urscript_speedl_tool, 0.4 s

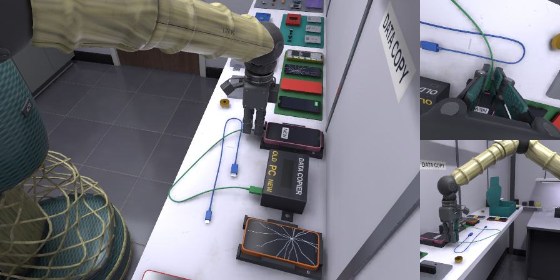R 98 528 564, 0 100 0, 26 0 96, 11. Camera 563, -2 72 70, 100 3 0

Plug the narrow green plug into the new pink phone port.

speedl(in_tool([-0.016, 0.000, 0.000, 0.00, 0.00, 0.00]), a=5)
rq_move(255)
